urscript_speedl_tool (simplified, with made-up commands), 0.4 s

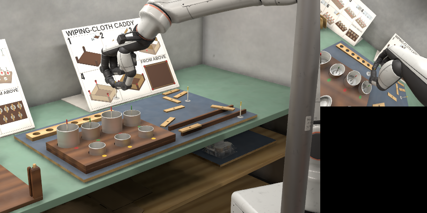R -133 467 1460, -8 99 9, -68 -12 72, 0, tips 25 57 154, 27 76 156, 9 63 90, -14 60 80, -31 59 73. Base. Camera 1413, 0 34 94, 100 1 0

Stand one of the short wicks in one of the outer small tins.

speedl(in_tool([0.178, -0.123, -0.062, 0.00, -0.01, 0.03]), a=5)
rq_move(255)
set_thumb([0.000, 0.000, 0.000])
set_index([0.000, 0.000, 0.000])
set_middle([0.000, 0.001, -0.002])
set_ring([0.001, 0.003, -0.002])
set_little([-0.001, 0.002, -0.002])
set_base([0.000, 0.000, 0.000])
